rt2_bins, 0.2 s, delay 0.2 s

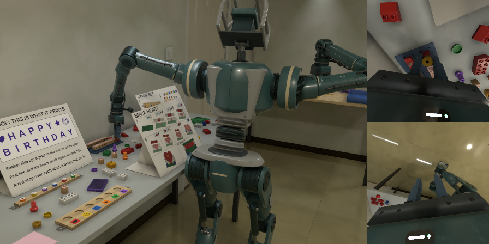R 339 -301 345, 1 1 -100, -88 -48 -1, 31. L 51 670 44, -1 1 -100, -60 -80 0, 27. Base. Camera -1436 -425 633, 87 41 -27, 43 -90 2

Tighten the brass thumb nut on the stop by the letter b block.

0 128 128 128 128 128 128 183 128 128 128 129 128 127 203 128 128 128
